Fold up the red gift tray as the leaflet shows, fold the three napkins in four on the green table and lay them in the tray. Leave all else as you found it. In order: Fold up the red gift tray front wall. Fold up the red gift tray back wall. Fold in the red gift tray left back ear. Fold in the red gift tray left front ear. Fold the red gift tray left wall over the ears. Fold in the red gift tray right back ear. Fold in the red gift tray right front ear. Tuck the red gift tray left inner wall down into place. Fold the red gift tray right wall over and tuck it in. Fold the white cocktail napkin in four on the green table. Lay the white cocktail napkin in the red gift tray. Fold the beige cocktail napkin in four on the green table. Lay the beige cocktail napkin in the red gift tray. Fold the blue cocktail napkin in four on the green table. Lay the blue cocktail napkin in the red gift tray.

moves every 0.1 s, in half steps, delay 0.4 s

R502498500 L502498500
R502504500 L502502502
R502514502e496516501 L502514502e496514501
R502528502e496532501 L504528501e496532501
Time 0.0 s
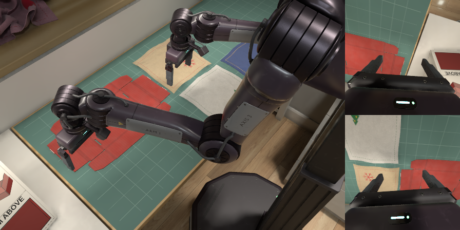C552 R509712459500600500446500416110e599659446 L442706373500600500446500416110e530657353

R502542500e498540500 L504540499e498540500
R502550500e498540498 L502548500e496540503
R504548499e498540498 L502548502e496540503
R504540501e498540500 L502538502e496540501
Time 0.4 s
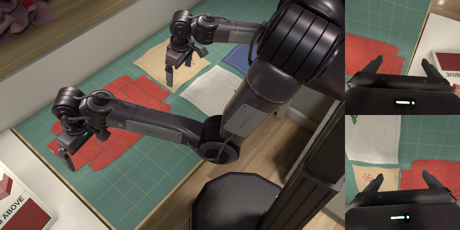C552 R509715459500600500446500416110e599660446 L442709373501600500445500416110e530658353

R502538502e496540501 L502536500e496540501
R502536500e496540501 L502536500e496540501
R502538500e496540501 L502538502e496540501
R502540502e496540501 L502538502e496540501
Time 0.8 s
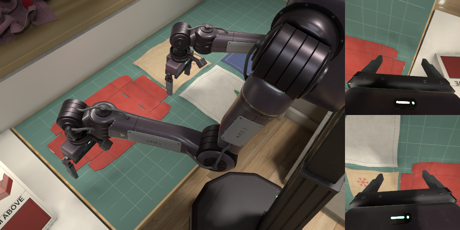C552 R509725459500600500446500416110e599669446 L442720373501600500445500416110e530667354

R502536502e496540501 L504536499e496540501
R502526500e496540501 L504526499e496540499
R502514500e496526501 L502512500e496526499
hold
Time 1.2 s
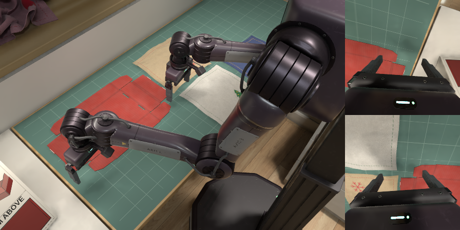C552 R509736459500600500446500416110e599680446 L442730373501600500445500416110e530679354

hold
hold
hold
L504500501
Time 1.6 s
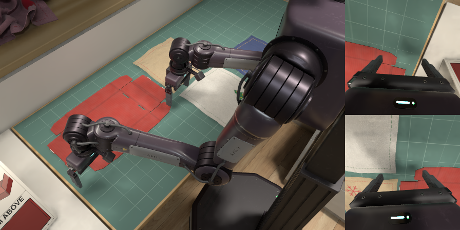C552 R509739459500600500446500416110e599686446 L442734373500600500445500416110e530685353

L507498503 B500503499
L509498504 B500506497
R502498500 L511500502500498500500 B500507496
L508500500 B500505497
hold
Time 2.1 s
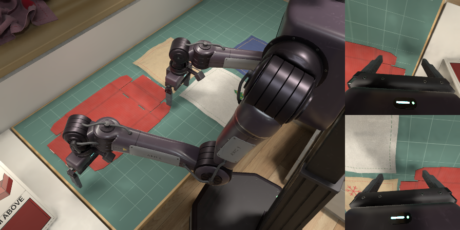C552 R509739459500600500446500416110e599686446 L442734373501600500445500416110e530684353

hold
hold
hold
hold
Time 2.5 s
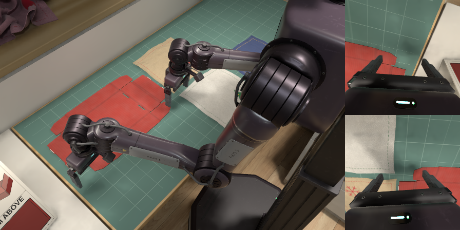C552 R508739457500600500445500417110e598686444 L442734373501600500445500416110e529685352

hold
hold
hold
L513498505500508500500
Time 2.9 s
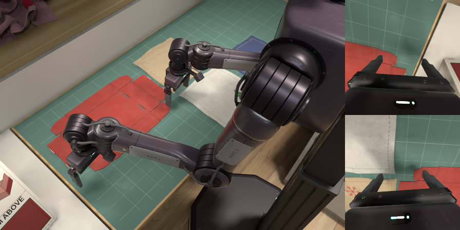C552 R508739458500600500445500417110e598686444 L442734373501600500445500416110e529685352

L523498512500516500500
L534500515500524500500
L543500520500530500500
L547502521500532500500
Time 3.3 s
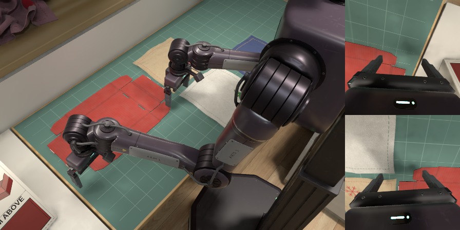C552 R508739457500600500445500417110e598686444 L442734373501600500445500417110e530685352

L548502523500534500500
L546502523500534500500
L545502521500534500500
L545502521500532500500
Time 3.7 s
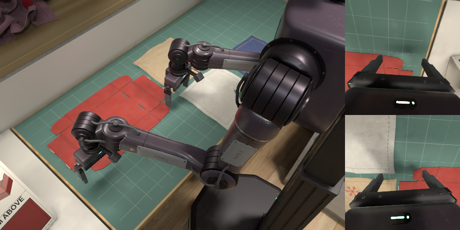C552 R508739457500600500445500417110e598686444 L448734376501600500432500427110e535686351

L545502521500532500500
L547502521500534500500
L547502521500534500500
L546500523500532500500
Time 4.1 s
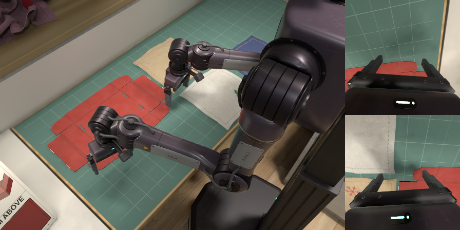C552 R508739457500600500445500417110e598686444 L460735382500600500413500450110e545687349

L544500524502532500500
L545502521502534500500
L545502521500534500500
L545502521500532500500
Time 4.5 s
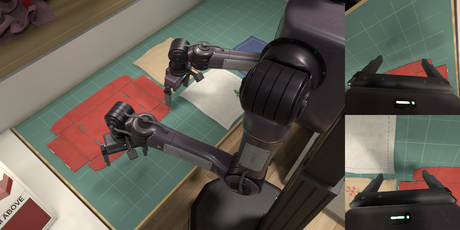C552 R508739457500600500445500417110e598686444 L468735386500600499404500471110e550687348

L545502521500534500500
L545502521500534500500
L547502519500532500500
L545502521500532500500
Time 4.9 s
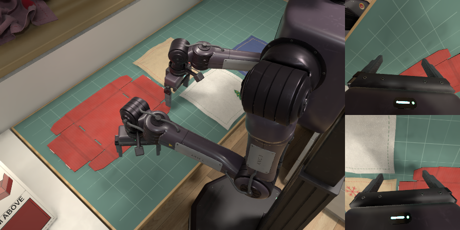C552 R508739458500600500445500417110e598686444 L479736392500600500400500500110e557686345

L545502521500534500500
L545502521500534500500
L543502522502532500500
L536500517502526500500
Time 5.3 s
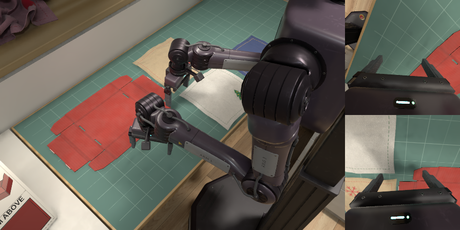C552 R508739458500600500445500417110e598686444 L488737396500600500403500523110e560686342

L527500511500518500500
L513500505
L504500501500502500500
L502500500
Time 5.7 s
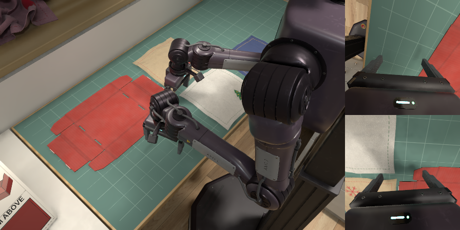C552 R508739458500600500445500417110e598686444 L499737401500600500413500549110e563685338

hold
hold
hold
L502498500
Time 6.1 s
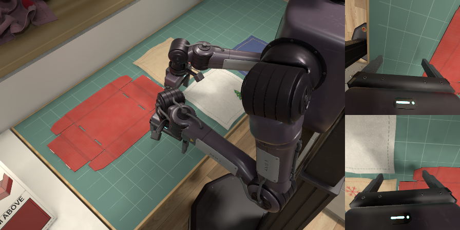C552 R508739458500600500445500417110e598686444 L501737402500600500416500554110e563684337

hold
L502498500
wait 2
B500503498
B501513493
B502527486
B503540479
B504548475
B505552473
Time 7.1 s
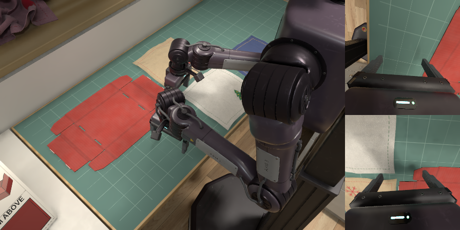C552 R508739457500600500444500417110e597686442 L501737402500600500416500555110e561684336

B505550473
B504545476
B503535481
B502523487
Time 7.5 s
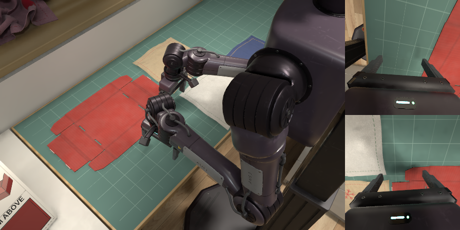C552 R503739450500600500440500420110e591686431 L492737395500600500420500559110e550684326

B501509494
hold
hold
hold
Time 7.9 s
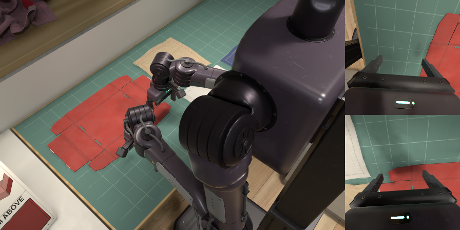C552 R494739440501600500434501425110e581686413 L479738386500600500424500566110e530684313

hold
hold
hold
hold
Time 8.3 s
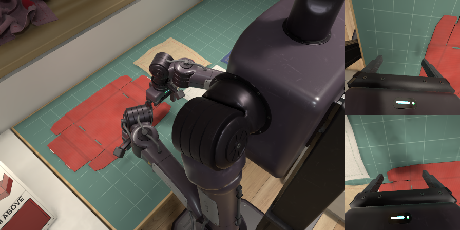C552 R495739440500600500433500426110e581686414 L479737387500600500425500566110e530684313

hold
hold
hold
hold
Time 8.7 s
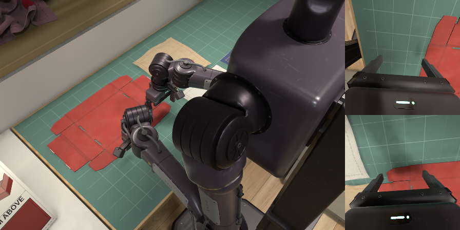C552 R494739440500600500433500426110e581686414 L478737386500600500425500566110e530684313

R498498501
R486498507
R472500517
R457500527
R445500535
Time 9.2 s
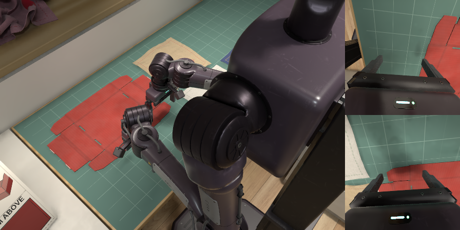C552 R494739440500600500433500426110e580686414 L479737386500600500425500566110e530684313

R444502533
R449504529
R454504525
R457506522e453474528
